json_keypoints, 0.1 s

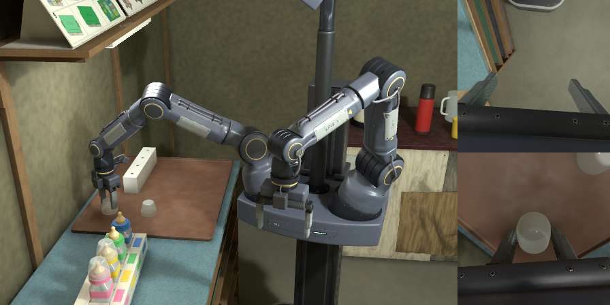R 174 -711 57, 0 0 -100, 35 94 0, 51. L 445 14 279, 0 0 -100, 0 100 0, 110. Base. Camera 1516 303 988, -84 -34 -41, -37 93 -1
{"right": {"points": [173.7, -710.7, 176.9, 161.4, -744.1, 56.9, 186.2, -677.3, 56.9]}, "left": {"points": [445.4, 14.0, 399.4, 445.2, 79.3, 279.6, 445.2, -50.7, 279.3]}, "base": [0.0, 0.0, 0.000]}

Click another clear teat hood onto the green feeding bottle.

{"right": {"points": [202.2, -689.0, 211.9, 191.8, -717.4, 91.9, 212.8, -660.5, 91.9]}, "left": {"points": [445.3, 14.4, 399.4, 445.1, 79.5, 279.5, 445.1, -50.5, 279.3]}}
